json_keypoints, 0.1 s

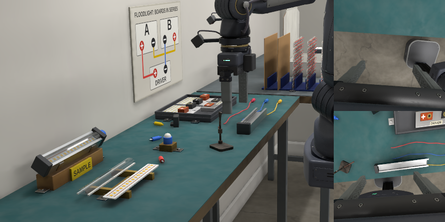R 442 -70 1135, 0 0 -100, 0 -100 0, 110. L 245 541 1132, 0 0 -100, 0 -100 0, 110. Base. Camera -144 1743 1409, 41 -88 -23, -91 -42 -4
{"right": {"points": [442.1, -70.0, 1255.0, 441.6, -5.2, 1134.9, 441.7, -135.2, 1135.0]}, "left": {"points": [245.3, 541.1, 1252.1, 244.9, 475.9, 1132.2, 244.9, 605.9, 1132.0]}, "base": [0.0, 0.0, 0.000]}

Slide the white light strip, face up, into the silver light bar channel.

{"right": {"points": [440.7, -70.0, 1255.4, 440.6, -5.0, 1135.3, 440.7, -135.0, 1135.4]}, "left": {"points": [244.0, 541.2, 1252.2, 243.9, 476.0, 1132.3, 243.9, 606.0, 1132.2]}, "base": [34.5, -5.5, 0.023]}
